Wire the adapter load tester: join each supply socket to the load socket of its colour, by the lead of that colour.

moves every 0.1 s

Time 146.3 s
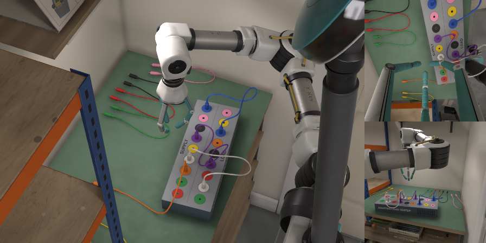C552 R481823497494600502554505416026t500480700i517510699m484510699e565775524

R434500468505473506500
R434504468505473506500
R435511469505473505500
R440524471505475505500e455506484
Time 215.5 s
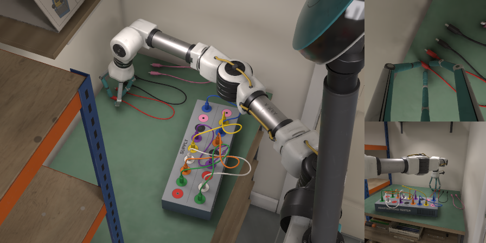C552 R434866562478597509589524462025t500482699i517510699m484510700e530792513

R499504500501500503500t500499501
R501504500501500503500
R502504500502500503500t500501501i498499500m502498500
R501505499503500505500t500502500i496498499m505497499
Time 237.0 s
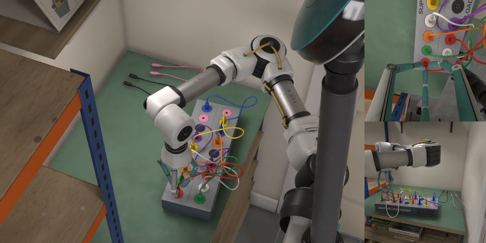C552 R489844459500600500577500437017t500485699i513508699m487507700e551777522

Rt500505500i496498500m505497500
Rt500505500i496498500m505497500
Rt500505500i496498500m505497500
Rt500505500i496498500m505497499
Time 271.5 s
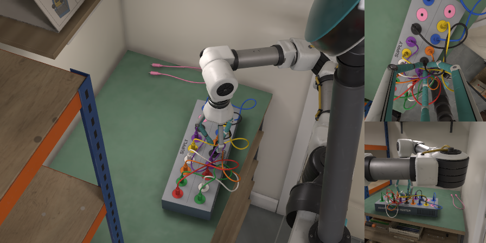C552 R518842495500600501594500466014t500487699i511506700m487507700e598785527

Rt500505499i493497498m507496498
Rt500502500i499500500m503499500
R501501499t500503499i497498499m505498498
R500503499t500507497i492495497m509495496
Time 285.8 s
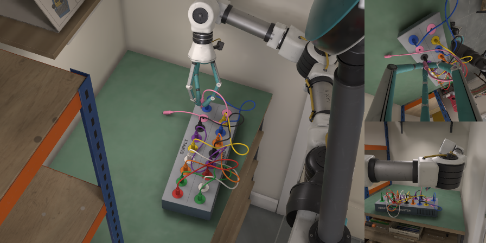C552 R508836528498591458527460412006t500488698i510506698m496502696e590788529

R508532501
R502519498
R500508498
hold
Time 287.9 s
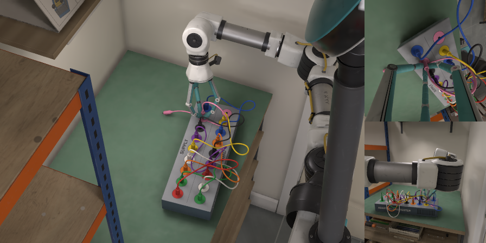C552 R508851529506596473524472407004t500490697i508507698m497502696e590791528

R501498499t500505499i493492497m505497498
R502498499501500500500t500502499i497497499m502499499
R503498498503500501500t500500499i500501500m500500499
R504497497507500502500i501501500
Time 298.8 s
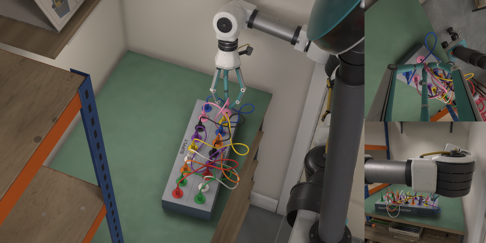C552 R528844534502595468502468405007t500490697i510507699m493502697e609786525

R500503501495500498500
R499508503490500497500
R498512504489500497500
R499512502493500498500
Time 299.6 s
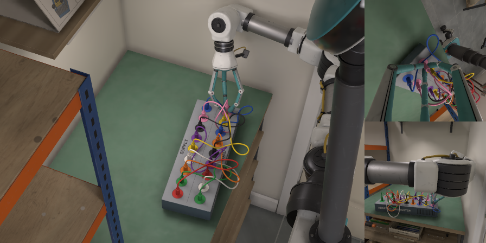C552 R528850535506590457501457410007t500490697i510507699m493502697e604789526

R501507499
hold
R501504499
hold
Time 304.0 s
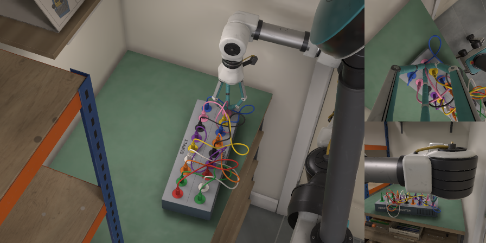C552 R529846535499600500501500400002t500494699i506504699m493505699e617784522

hold
hold
R500505501t500509496i487492495m513492495
R500496501t500504499i493496498m507496498
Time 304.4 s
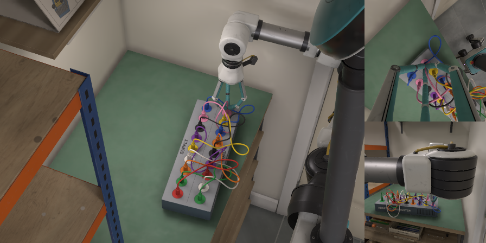C552 R529846535500600500501500400002t500494698i506504699m493505699e617784522

R500486501t500492500i505502500m496502500
R500476500t500483501i513507501m488506501
R500461499t500477501i520511500m481510500
R501449497t500481500i519511500m482510500
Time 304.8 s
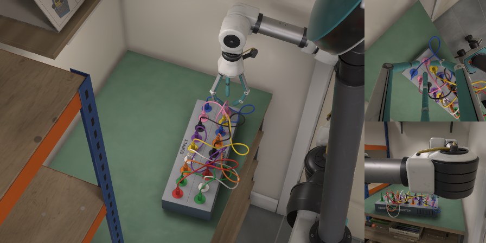C552 R529838536500600500501500400041t500473699i523513699m477513700e615784523

R499439497501500503500t500484500i515509500m485509500
R495434499502500507500t500485500i513507500m487508500
R483438503504500511500t500489500i510506500m490506500
R470447507504500512500t500494500
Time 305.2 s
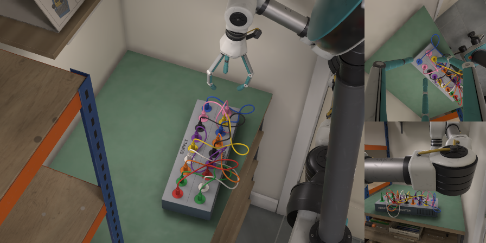C552 R525816537491600503501503400077t500455699i539523699m462522699e611783524

R459464510504500511500
R457478511503500508500
R463489510502500505500
R471493507501500503500
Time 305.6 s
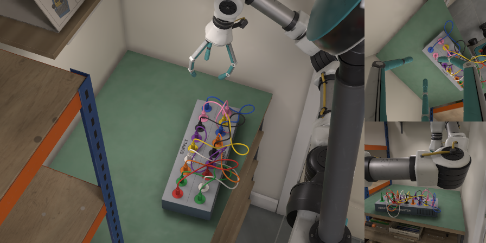C552 R510809541482598505501505400079t500454699i540523699m460523699e600784527

R483496504
hold
hold
hold
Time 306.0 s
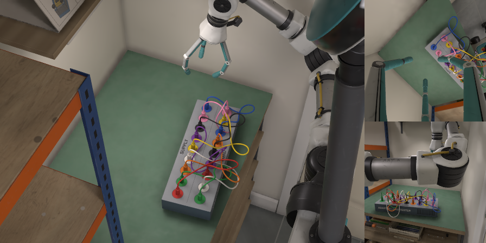C552 R507808542481598505501506400079t500454699i540523699m460523699e595784528

hold
R501505492t500503500i498498500m502498500
R502513486500499499500t500508500i493496500m507496500
R503523479500496496500t500512500i490494500m510494500
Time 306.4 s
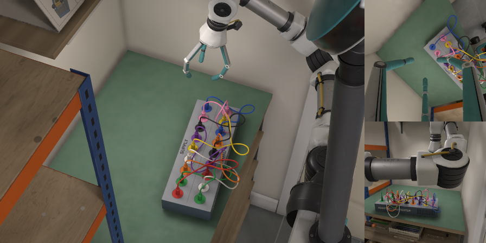C552 R507811540482598506501506400068t500460699i535520699m465520699e597784528

R503531475499491492500t500512500i490494500m510494500
R502538475498487489500t500512500i490494500m510494500
R501542478498486487500t500512500i490494500m510494500
R501545483498487489500t500512500i490494500m510494500
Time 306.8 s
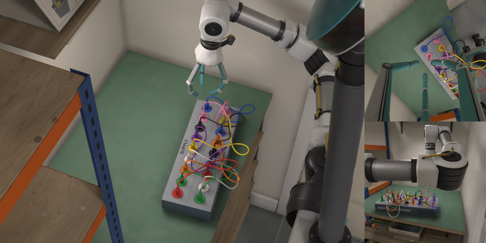C552 R509825532494600502516503401036t500477699i522513699m478512699e595787528

R500546488498490491500t500505500i492495500m504498500
R500543492498494495500t500504500i496498500m504498500
R501538496m503499499
R501530498t500507498i493496498m508495498
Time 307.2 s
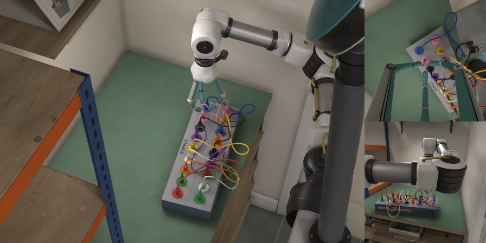C552 R509840530500600500523500403024t500483699i517510699m484509699e595790528

R501522499t500501500i499499500m501500500
R500512499t500503499i494496498m504498499
R500505499t500497501i500499501m498501501
hold
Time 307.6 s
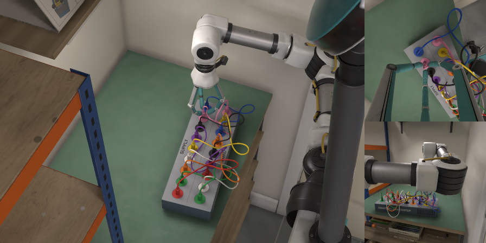C552 R509844530500600500523500403020t500484699i516509699m487508699e596790528

hold
hold
R500499500t500503500i495498499m503498500
R499499501t500504499i494497498m504498499
Rt500501500i497499499m501500500
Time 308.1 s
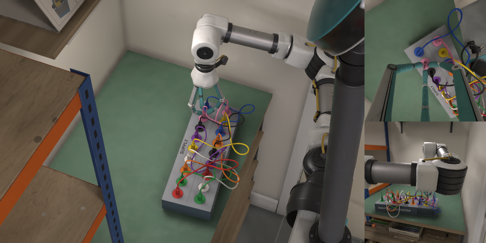C552 R509845530500600500523500403016t500486699i513508699m488507699e596790528

Rt500504500i496498500m503498500
R500498499
Rt500504500i496497500
Rt500504501i495497500m503498501
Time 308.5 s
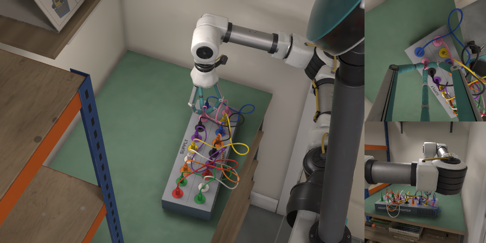C552 R509844530500600500523500403010t500490699i511507700m491505699e596790528

Rt500504501i495497500m503498501
Rt500505500i495497499m504498500
Rt500500499i494496499m500500499
Ri494496499
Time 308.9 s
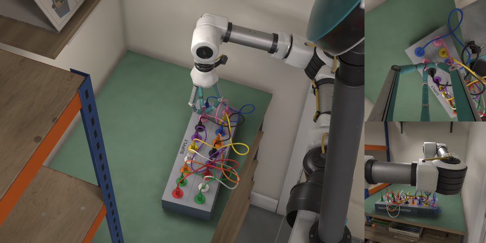C552 R509844530500600500523500403006t500492700i509504700m491505700e596790528

Ri494497499
Ri493497499
Rt500504499i493498498m505497499
Rt500508497i488495495m510494496
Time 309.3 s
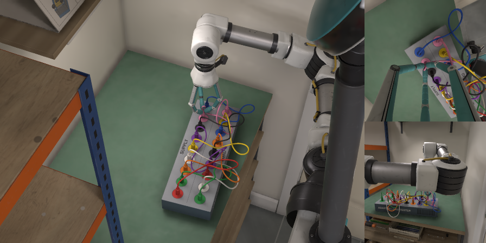C552 R509844530500600500523500403005t500492700i508503701m492505700e596790528

Rt500510496i485493493m513493495
R500501499t500507498i490496496m508496497
R500503499t500505499i492497497m506496498
R501507499t500506498i490496496m507495497
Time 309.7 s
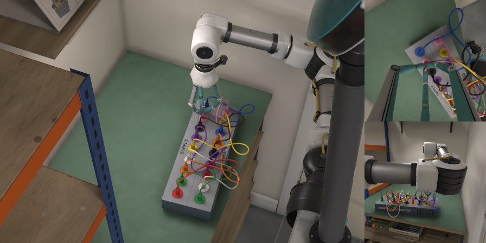C552 R509845530500600500523500403003t500493699i507503700m493505699e596790528

R501511499t500507498i489495496m508494497
R501514499t500508497i488494495m510494496
R501516499t500509497i486494495m511493496
R500516500t500510496i485493494m512492495
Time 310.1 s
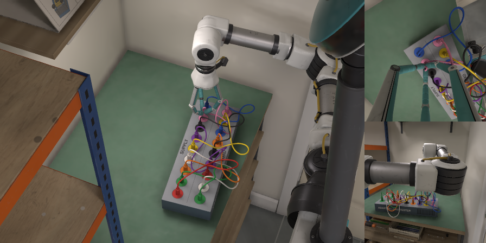C552 R509846530499600500523500403002t500493699i507503699m493505698e597791528

R500515500500499499500i484492494m513492495
hold
Rt500510497
hold
R499511500i485492495m512492496
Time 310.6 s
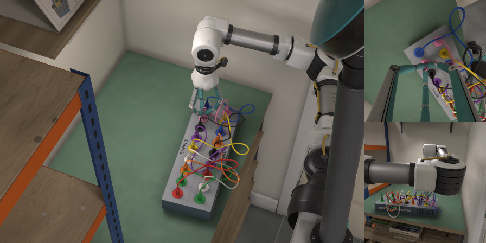C552 R509847530500600500524500403002t500493698i507503699m493505698e597791528

R499504500t500505499i490496497m507495498
R499496500t500499500i498500499m501498500
R500486500t500489501i508506501m491504502
R500476500t500482501i514509500m485507501
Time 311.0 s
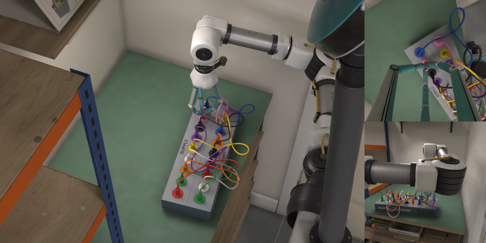C552 R509846530500600500524500403009t500489699i510505699m491505699e596791528

R501460499t500479501i520512500m481511501
R501449497501500501500t500483500i522513499m484509500
R500439497502500507500t500485500i516509500m486508500
R497435498504500514500t500485500i511506500m487508500
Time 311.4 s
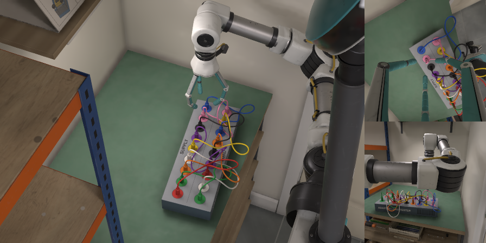C552 R508830531498600501524501403063t500463700i535520699m469518700e593789528

R487438503507500522500t500490500
R474447507508500525500
R462464510507500523500e506493499
R458478511505500518500
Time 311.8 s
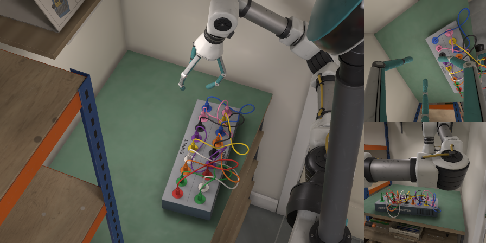C552 R499811533472595509522515404080t500454700i540523699m460523700e597785528

R463489509
R471494507501500505500
R482497504
hold
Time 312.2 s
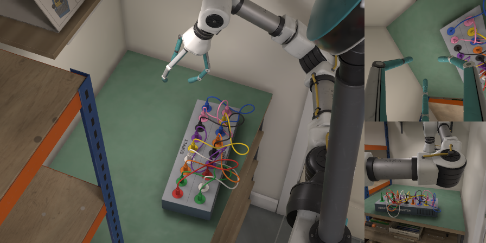C552 R487808537463592510520519404080t500454700i540523699m460523700e591785528

hold
hold
R501499498
hold
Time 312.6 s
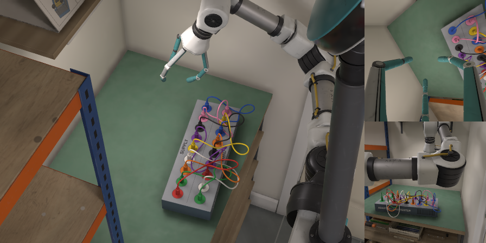C552 R487808537463592511520519404080t500454700i540523699m460523700e591785528

hold
hold
hold
hold
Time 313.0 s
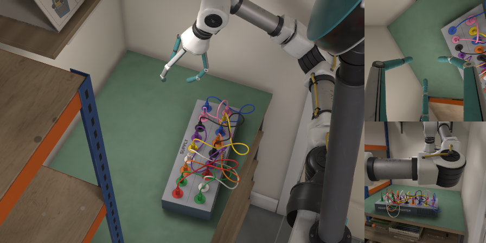C552 R487808537463592511520519404080t500454700i540523699m460523700e591785528

hold
hold
hold
hold
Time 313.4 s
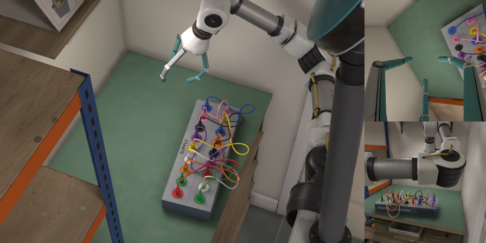C552 R487808537463592511520519404080t500454700i540523699m460523700e591785528

done
